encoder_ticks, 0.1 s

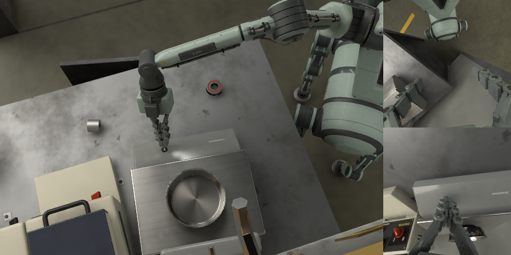R joints 139 26 127 62 51 77 103, 573 -604 92, 45 25 -86, -21 96 17, 0. L joints 154 9 -110 74 -28 103 -119, 407 -30 301, 0 0 -100, 0 100 0, 116. Torso joints 265. Camera 872 -417 1169, -31 -11 -94, -31 95 -1
3631,2339,3496,2748,2632,2925,3217,0,3800,2152,793,2895,1728,3215,689,116,265

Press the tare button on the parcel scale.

3628,2335,3498,2755,2635,2917,3214,0,3800,2152,793,2895,1728,3215,690,116,265
